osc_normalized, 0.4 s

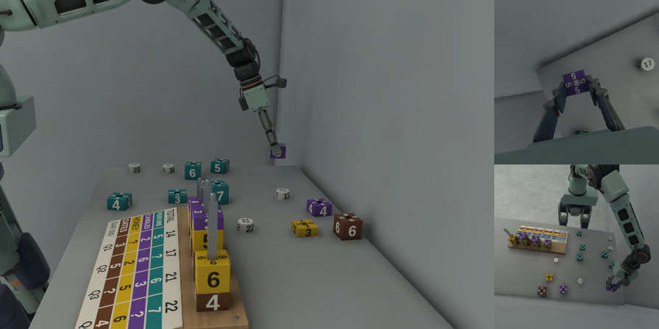R 722 223 895, 38 -9 -92, -25 -97 -1, 43. Base. Camera 308 -993 1197, 25 93 -27, 97 -25 4

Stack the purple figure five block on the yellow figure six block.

[-0.239, -0.507, 0.213, -0.007, 0.004, 0.027, 0.54, 0.000, 0.000, 0.000]
